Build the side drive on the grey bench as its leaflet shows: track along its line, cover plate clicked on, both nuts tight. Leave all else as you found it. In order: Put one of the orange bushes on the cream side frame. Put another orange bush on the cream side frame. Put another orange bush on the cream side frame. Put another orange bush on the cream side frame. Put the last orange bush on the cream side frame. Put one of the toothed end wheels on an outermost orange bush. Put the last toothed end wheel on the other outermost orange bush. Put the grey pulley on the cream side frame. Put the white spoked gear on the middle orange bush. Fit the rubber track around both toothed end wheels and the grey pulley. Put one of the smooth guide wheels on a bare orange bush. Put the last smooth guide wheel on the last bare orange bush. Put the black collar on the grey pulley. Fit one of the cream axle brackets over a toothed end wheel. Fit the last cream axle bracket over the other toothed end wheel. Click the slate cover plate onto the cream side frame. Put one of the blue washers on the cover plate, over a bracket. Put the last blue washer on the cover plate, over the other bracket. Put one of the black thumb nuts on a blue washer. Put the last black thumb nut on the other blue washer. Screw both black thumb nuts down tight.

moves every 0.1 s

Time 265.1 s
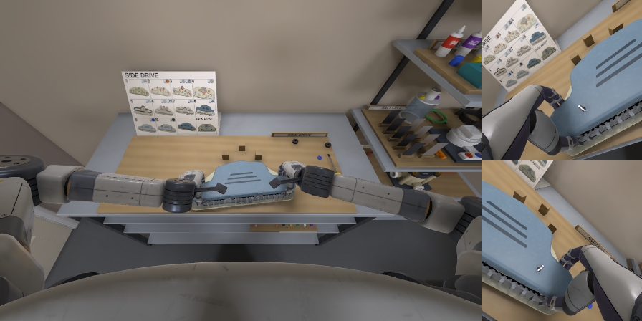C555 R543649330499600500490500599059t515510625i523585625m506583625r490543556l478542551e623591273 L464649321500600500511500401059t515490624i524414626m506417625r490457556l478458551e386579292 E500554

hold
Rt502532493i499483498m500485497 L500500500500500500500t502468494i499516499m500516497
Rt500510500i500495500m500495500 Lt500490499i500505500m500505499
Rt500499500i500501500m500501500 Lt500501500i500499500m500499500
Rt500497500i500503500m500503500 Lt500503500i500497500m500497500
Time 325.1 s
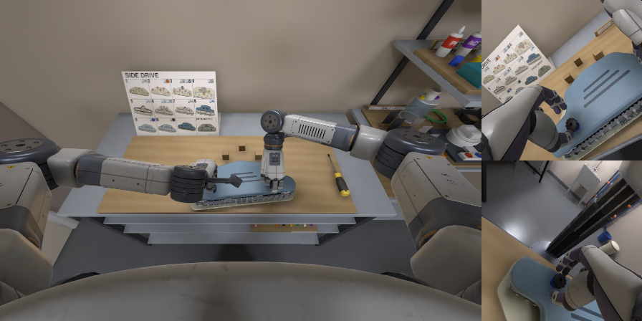C555 R531643327500600500499500400034t515522625i523571626m506572625r490540566l478539560e592579309 L476635322500600501500501400039t515480624i523426625m506426625r490460566l479461560e393576300 E500554

L500515499
L499516499
L499515499
L500512499
L500508500
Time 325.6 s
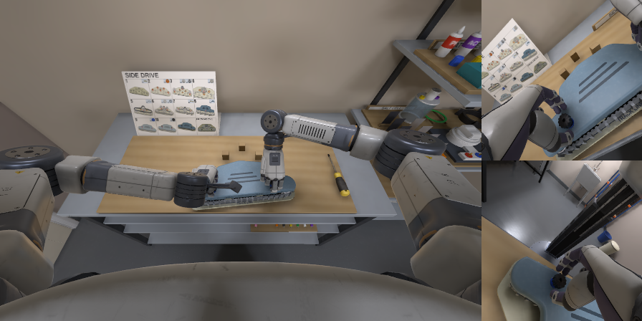C555 R531643327500600500499500400034t515522625i523571626m506572625r490540566l478539560e592579309 L476642321500600500500500400039t515480624i523426625m506426625r490460566l479461560e393580299 E500554

L500503500
hold
hold
hold
hold
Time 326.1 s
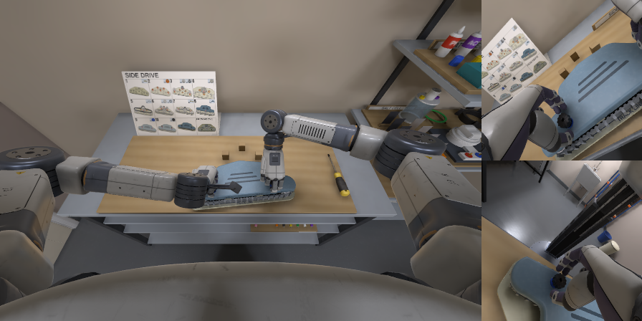C555 R531643327500600500499500400034t515522625i523571626m506572625r490540566l478539560e592579309 L476643321500600500500500400039t515480624i523426625m506426625r490460566l479461560e393580298 E500554

hold
hold
hold
hold
hold
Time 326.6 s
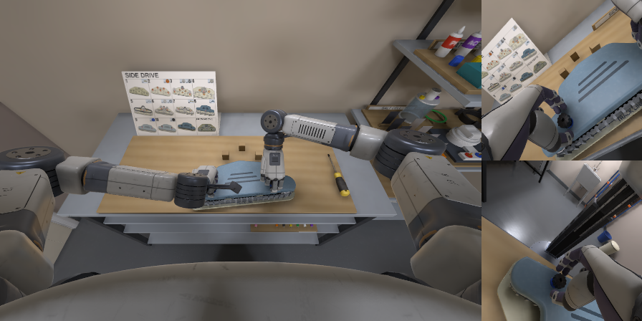C555 R531643327500600500499500400034t515522625i523571626m506572625r490540566l478539560e592579309 L476643321500600500500500400039t515480624i523426625m506426625r490460566l479461560e393580298 E500554

hold
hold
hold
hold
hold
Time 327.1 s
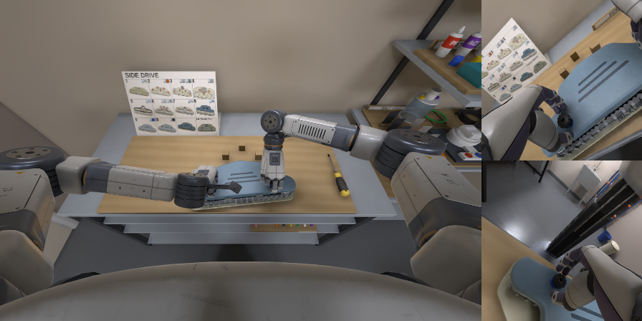C555 R531643327500600500499500400034t515522625i523571626m506572625r490540566l478539560e592579309 L476643321500600500500500400039t515480624i523426625m506426625r490460566l479461560e393580298 E500554

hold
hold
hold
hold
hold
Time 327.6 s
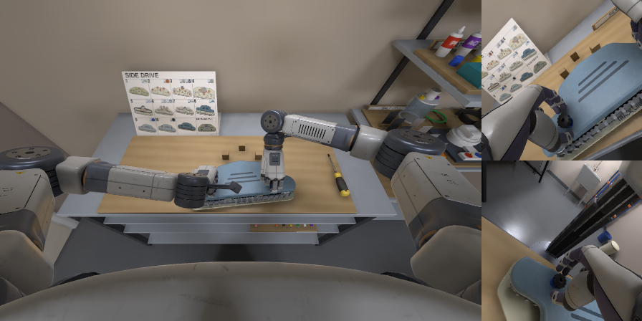C555 R531643327500600500499500400034t515522625i523571626m506572625r490540566l478539560e592579309 L476643321500600500500500400039t515480624i523426625m506426625r490460566l479461560e393580298 E500554

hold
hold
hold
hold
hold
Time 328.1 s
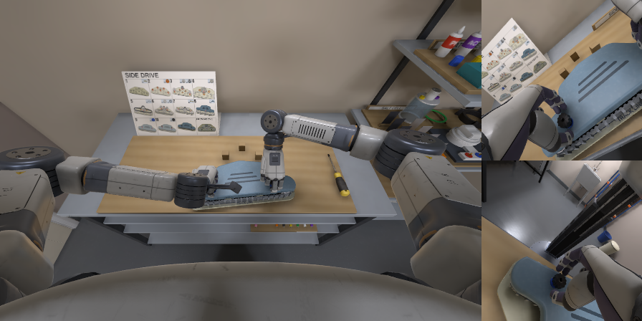C555 R531643327500600500499500400034t515522625i523571626m506572625r490540566l478539560e592579309 L476643321500600500500500400039t515480624i523426625m506426625r490460566l479461560e393580298 E500554

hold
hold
R500499500500503500500t500503500i500496500m500498500 L500500500500503500500t500498500i500502500m500502500
R499499500500508500500t500506500i500494500m500495500 L501500500500509500500t500496500i500505500m500505500e494491499
R499499499500526500500i500494500m500495500 L501500501500526500500
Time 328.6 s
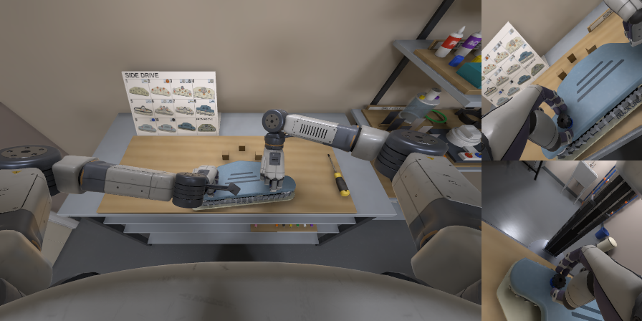C555 R531643327500600500491500400027t515526625i523567626m506568625r490540566l478539560e593579308 L476643321500600500491500400034t515478624i523429625m506429625r490460566l479461560e392579298 E500554

R499500499500543500500t500505500i500493500m500495500e530503482 L500500500500543500500t500496500i500505500m500505500
R501500499500553501500t500500499i500493500m500495500 L499500499500553500500t500497500i500505500m500505500
R501500500500555501500t501500500i500498500m500495500 L500499499500556500500t500497500i500505500m500505500e478459490
R501500500500553500500m500495500 L500499500499554499500t500497500i500505500m500505500
R501500501500550500500t502507499i500495498m500499499 L501499500499550499500t500497500i500505500m500499500e509443517
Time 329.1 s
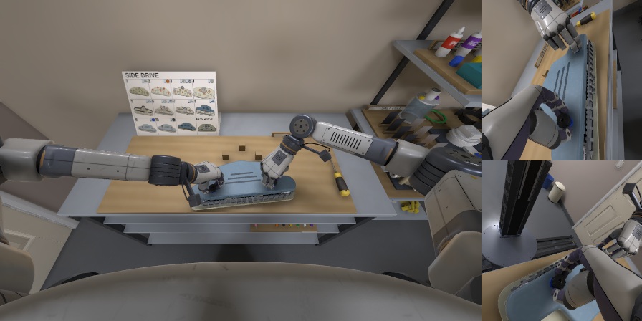C555 R531643327501600500418500443023t513525625i524564626m506564626r490540566l478539560e609581297 L476643321499600499417499444024t515474624i524435626m506435626r490460566l479461560e382562294 E500554

R501500501500539501500t503513497i499491498m500496498r500500498l501500498 L501499500499538498500t500501500i500501500m500501500
R501500500500526501500t503519495i498489497m499493496r500500497 L501499501500525499500t501494499i500503499m500504499r500500499l500500499
R500500500500516501500i498488496m499491496l501500497 L500499501500515499500t501487497i499505498m500507498r500500497l500500497
R500500500501513500500r500500497 L500500500500513500500i499506498l501500497e527466517
R500499500501512500500r500500497l501500497e508496495 L500500500500512500500t499486496r500500497e527470515
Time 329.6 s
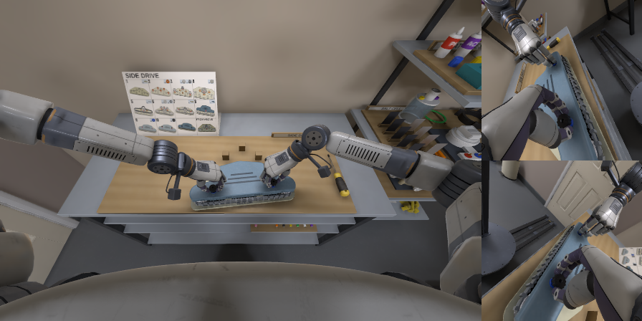C555 R531643327500600500402500479020t513527624i525562626m506563625r490540562l479539556e618581288 L476643321500600499402500480021t517473624i523437625m506436625r490460563l479461557e393540303 E500554

R500499500500512500500i498490497 L500500502501511501500t499485496i499506498m500507497r500500497l501499497
R501499500500511500500t504518495r500500497l500500498 L501499502501511500500t498487496m500506497
R500500500500511500500l500500498 L501499501500512500500t497485496i499507498r500500497l500500498
R500500500500512500500 L500499501499512499500t497484495m499506498r500500497l500500498
R500500500500515500500r500501498l500501498 L501499501500515500500l500500498e484532490
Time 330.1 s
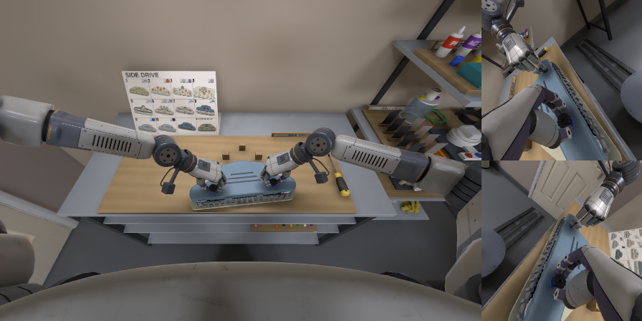C555 R531642327500600500400500499020t513528624i525562626m506563625r490540559l479540553e621579286 L476643321500600500400500499021t517473624i524437625m506436625r491460559l479460553e391544303 E500554

R501500500500526500500 L501499501500527500500r500499498l500499498e488543491
R500500500500538500500e510510480 L500499501500539500500e498545497
R500500500500546500500t505517495i497489496r500501499l500501499e506529471 L500499502500546499500
R500500500500548500500e497545468 L501499502500548499500t496485496r499499499l500499499
R501500500500551500500e489546473 L501499502500551500500
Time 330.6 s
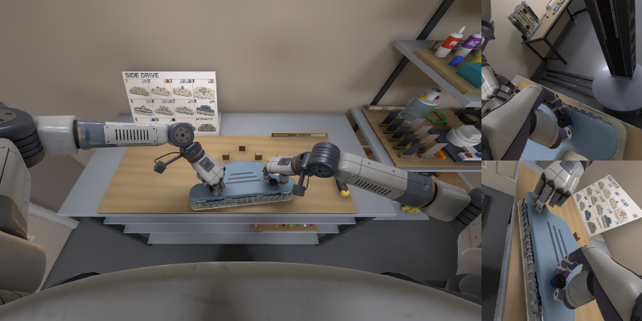C555 R530643327500600499422500562020t513528624i524562626m506563625r490541557l478541552e623588275 L476643321500600500422500563020t517472624i524437625m506437625r490459557l479459552e393560304 E500554

R501500500500554500500r499501499l500501499 L501499501500554500500
R501500500500556499500 L501499501500556500500r500499499l500499499
R501500500500557499500 L502499501500557501500e546501524
R501500499501547500500 L502499501500546501500
R500499499501527500500 L502499501500526501500t495485496m500507497r500499499
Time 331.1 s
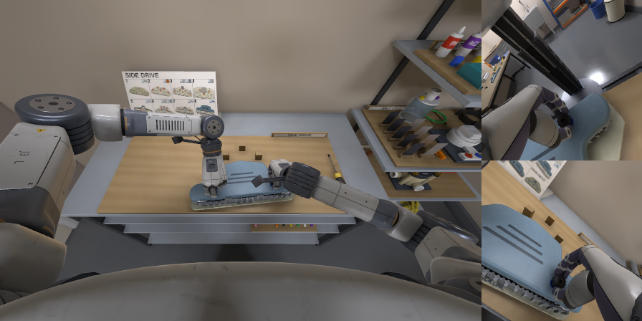C555 R531643327499600500497500600020t514528624i524562626m506563625r490542556l478542551e610608271 L476643321500600500497500600020t517472624i524437625m506436625r490458556l478458551e412562314 E500554

hold
L502499500500502500500
hold
hold
hold
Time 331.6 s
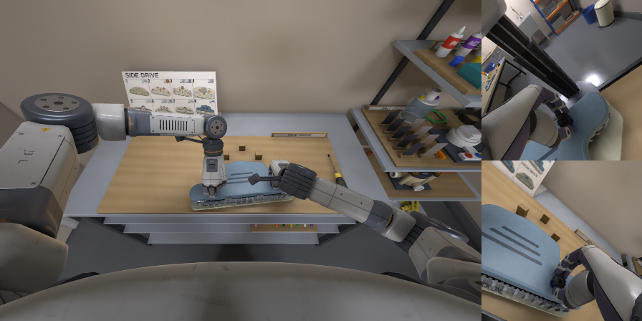C555 R531643327500600500500500600020t514528624i524562626m506563625r490542556l478542551e608610272 L476643321500600499501501600020t516472624i524437625m506436625r490457556l478458550e414562315 E500554

R501500499499499499500t502510498i499494498m500496498r500501500 L504499500501499501500t497492498i499504499m500505498
R501500498499498499500t500501500i500499500m500499500r500501500 L505499500501498501500t500499500i500501500m500501500
R501500498499494499500t500498500i500502500m500502500r500499500 L504499501501494500500t500502500i500498500m500498500
R501500498500486500500t500496500i500503500m500504500r500499500 L504499501501487500500t499504500i500496500m500496500
R501500499500470500500t500493499i500509499m500506499r500499502l500499501 L502499500501470500500t498506500i499494500m500493500r500501502l500501501e477500490
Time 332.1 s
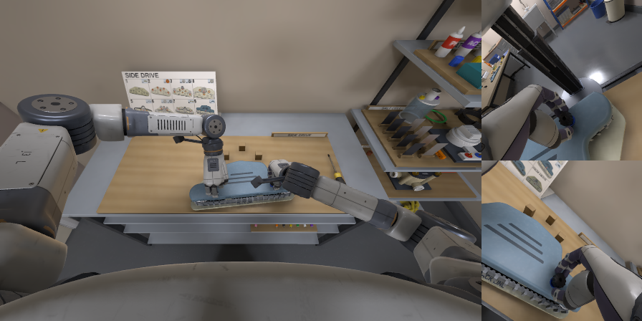C555 R531643327501600500486500599027t514525624i524567626m506567625r490542556l478542551e610608272 L477643322500600501488499599028t516475624i525432626m506432626r490457556l478458550e413562315 E500554

R501500499499456500500t501496500i499508499m500506500r500500504l500499503 L500500499500455500500t499504500i499495499m500495500r500501504l500501503
R501500500499447500500r500499503l501497504 L498500499500446500500t499502500r500502507l501502506e458499478
R500499500499446501500i500501500m501501500r500499506l501499504 L498500499500446499500i500499500l501501504
R500499501500447502500t501501500i500498500e518458516 L499500500500447499500r500500503e461494475
R500499501500451502500r500500504l500500502e510455526 L499500499500450499500r500500502l500500502
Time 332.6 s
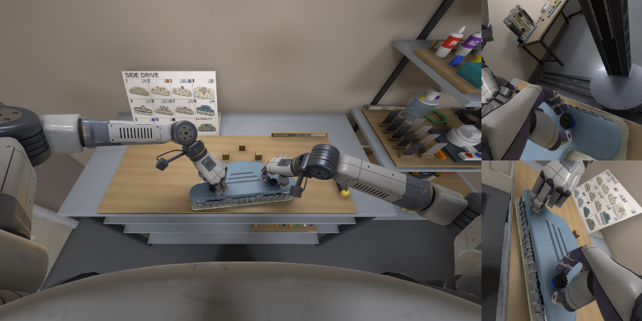C555 R531643326501600499415501552035t515522624i524572625m507572625r490540563l478540556e623590274 L477642322499600501415499553034t515478624i524428626m506428626r490459563l479460556e394561305 E500554

R502499502500457501500r500500502l500500502e502464526 L499500499500456500500r500500502
R502499502500462501500r500500502 L500499500500462499500e484482488
R500500501499465501500r500500502l501500502 L500500500500466499500r500500502l500500502
R500500501499467501500 L500500500500467500500
R500500500499470501500 L500500499500471500500e493491495
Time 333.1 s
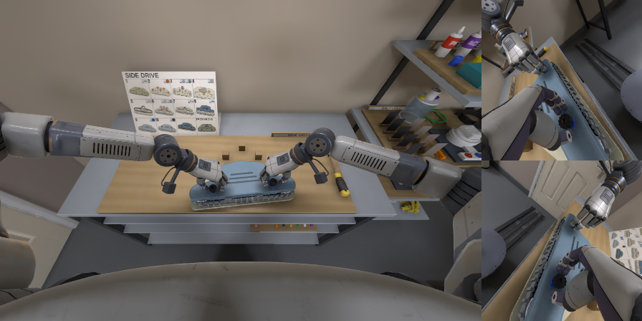C555 R531643327500600499400500492034t515522624i523571625m507572625r490540566l479540559e620581285 L477643322499600500400499492034t515478624i524428626m506428626r490459565l478460559e387552300 E500554

R500500500500473500500l500499501e492505509 L501499499500473499500l501501501e488512488
R500500500500474500500e486500516 L501500499500474499500e482533480
R499499500500472500500 L500500500500472500500e483545476
R499500500500466500500 L499501500500465501500
R500501500500460500500 L499501501501458501500
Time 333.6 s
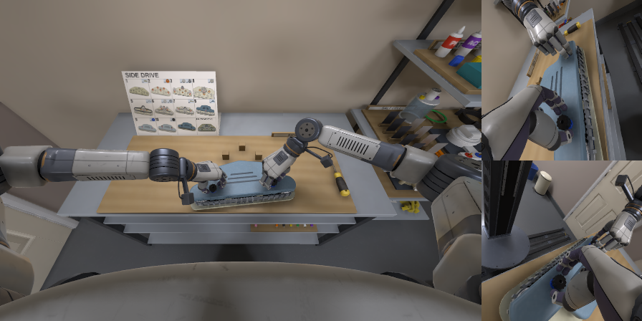C555 R531642327500600500417500444034t515522624i523571625m507572625r490540566l478539559e613582293 L477643321499600499417499445035t515478624i524428626m506428626r490459566l479461560e381566291 E500554

R501500501500453500500 L500499502501452500500
R500500500500449500500e463494531 L500499502501448499500
R499500500500447500500 L500500501501446500500
R500500501500446499500e462489528 L501500501501446500500e536539516
R500500501499460499500 L501500500501460500500
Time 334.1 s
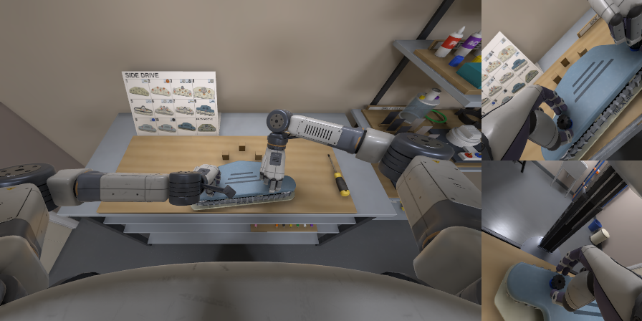C555 R531643327500600500483500401034t515522624i523571625m507572625r490540566l478539559e596580307 L477642321500600500482500402035t515478624i524428626m506428626r490459566l479461560e389586291 E500554

R501500501500481499500 L501500500501480501500
R500501499500495500500
R500500499
R500500500
Rt500501500i500498500m500498500 Lt500497500i500503500m500503500
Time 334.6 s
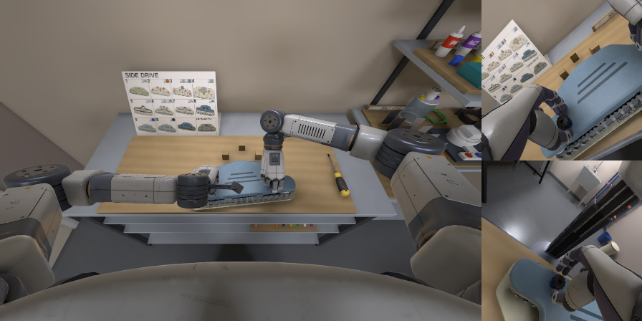C555 R531642327500600499500499400034t515522624i523571625m507572625r490540566l478539559e592579309 L477642322500600501500501400034t515478624i524428626m506429626r490459566l479461560e393589293 E500554

R500500501500502500500t500504500i500495500m500495500 L498501500499502500500t500495500i500506500m500506500
R500500501501505500500 L497502500499506500500t500495500
R500501500501520500500t500504500i500495500m500495500 L497502500499520500500t500495500i500506500m500506500
R500501500501539500500t500504500i500495500m500495500 L499501500499539500500t500501500i500506500m500506500e471471488
R500500500500552500500t500499500i500495500m500495500 L499500500499552500500i500506500m500501500
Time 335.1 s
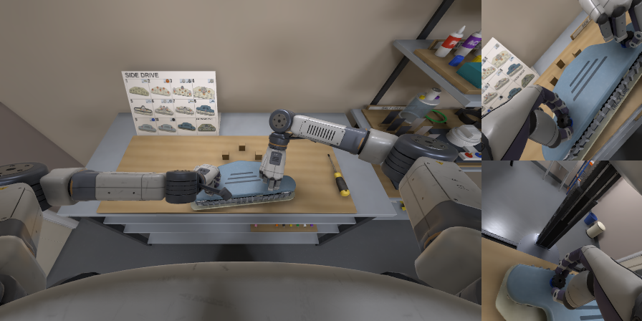C555 R531643327501600500465501406023t514526624i524565626m507565625r490540566l478539559e597580306 L476643321499600499465499406023t517475625i524437626m506436626r490459566l479461560e387584291 E500554

R500500500500556501500i500499500m500498500e541502471 L499500499500556500500e473458490
R500500500500552501500t502505499i500497499m499498499r500500499 L499500499500552499500t499492498i499503499m500503498
R501500501500546501500t502513497i499495498m499495497r500500497l501501498 L500500499499546499500t500485496i499506497m500507497r500500497l500500498
R500500501500541501500t502518495i499492497m499492496 L500500499499541499500t501481495i498510496m500510496
R500500500501537500500t502516496r500500497l501501497 L500500500499537499500r500500497l501500497e509460520
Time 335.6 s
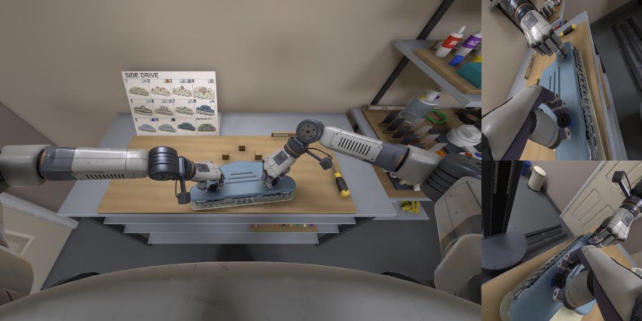C555 R531643327500600500408500461021t515528624i524563625m506564625r490540564l479540558e614581292 L476643321499600499408499462020t515472624i524437625m506436625r490459563l479461558e380565291 E500554

R500499500501533500500i499491497m500492497r500500497 L500499500500533499500r500500497
R500499500500531500500l501500498e517493484 L500499501500530499500l501499497
R500499500500531501500i498492498r500500497l500500498 L500500501500531500500r500500497e506506506
R500500500500537500500l500500498 L500500501500537500500e506528502
R500500500500542500500e512510477 L500499500499543499500r500500497l500500498
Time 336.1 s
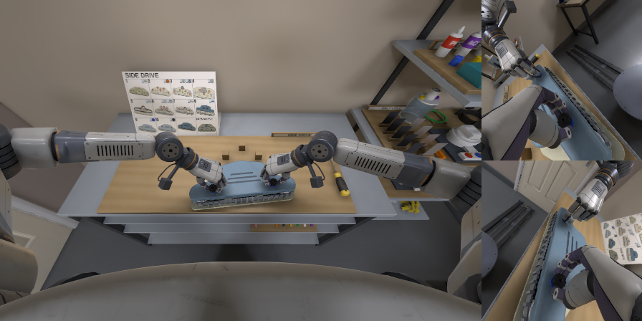C555 R531643327501600500401501512021t515528624i524564625m506564625r490540560l479540554e622579284 L476643321499600500401499511020t517472624i524437625m506437625r491459560l480460554e385561297 E500554

R500500500500546500500t501515496r500501497l500501498e506530470 L500499500499547499500
R500500500500548501500e497546467 L500499500499549500500
R500500500501551500500e489547472 L500499500500551500500t499483495r499499498l500499498
R500500500501554500500r500501498l500501498 L500499500500554500500
R501500500500556499500 L500499500500556500500
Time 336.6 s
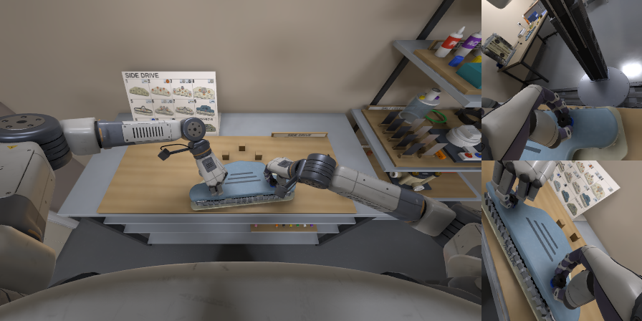C555 R531643327500600500450500587021t513528624i524563625m506564625r490541557l478541551e620597271 L476643321500600500451500587020t517472624i524437625m506437625r490459557l479459551e399567307 E500554

R501500501500556500500 L500499501499556500500
R501500500500547500500i499491497r499502499 L500499501499547501500r500498499l500499499
R501499500500527499500 L501499501500527501500
R501499500500510499500
hold
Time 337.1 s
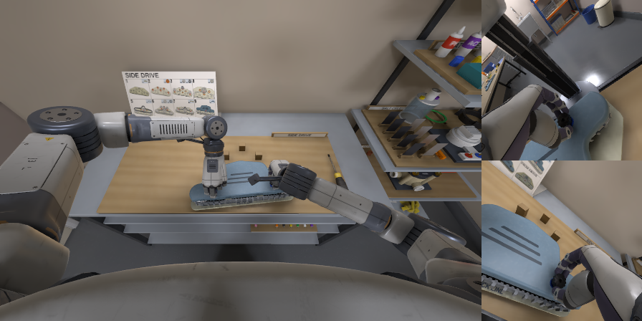C555 R531643327500600500501500600020t514528624i524563625m506564625r490543555l478542551e607611271 L476643321500600499501501600020t517472624i524437626m506437625r490457556l478458551e413568314 E500554

hold
hold
R501500499499499499500t501509498i499495499m500495499 L501498501t499490497i499506498m500506498
R501500499499498499500t500502500i500499500m500499500 L501498501501498501500t500498500i500501500m500501500
R501500499499493499500t500498500i500502500m500502500 L502498501501493501500t500502500i500498500m500498500e498497500
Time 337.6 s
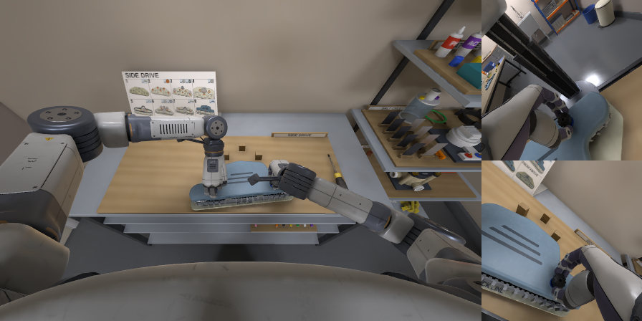C555 R531643327500600500499500600022t514527624i524564626m506565626r489543555l478542551e607611271 L476643321500600500499500600022t517473624i524435626m506435626r490457556l478458551e413568314 E500554

R501500499500486500500t500496500i500503500m500504500 L501498501501486500500t500504500i500497500m500497500
R501500499500470500500t500494500i500506500m500506500r500499501l500499501 L501499500501471500500t499506500i499493499m500493499r500501501l500501501
R500500499499455500500t500496500i499507500m500505500r500499502 L500500500500456500500t499504500i499494499r500501502l501503503e465501482
R500500500499447500500i499504500r500498506l501498505 L499500500500447500500t499502500r500502506l500501504
R500500500499445501500t501500500r500499504l501499504 L499500500500445500500i500499500m500499500r500501504l500501503
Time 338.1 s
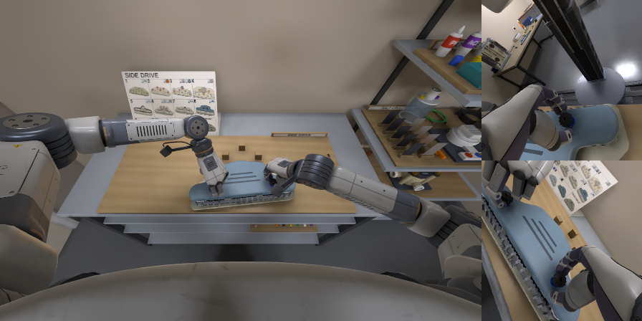C555 R531643327502600499439502579034t514522624i524572626m506571625r490541559l478540554e618599271 L476643322499600500440499580035t516478624i524428625m506428625r490459560l478460554e401567308 E500554

R500500500499446502500r500498507l501499506e519455518 L499500499500446500500t499500500i500501500l500501505e460497472
R499499500500449502500r500499505e511452528 L499500499500449499500r500502503l501501504
R501498502500453502500r500499504l501499504 L500500500501453499500r500502504l501500504
R501499502500457501500r500500502e493481524 L500500500501457500500l501500502
R500500500499460501500 L500500500501460500500r500500502
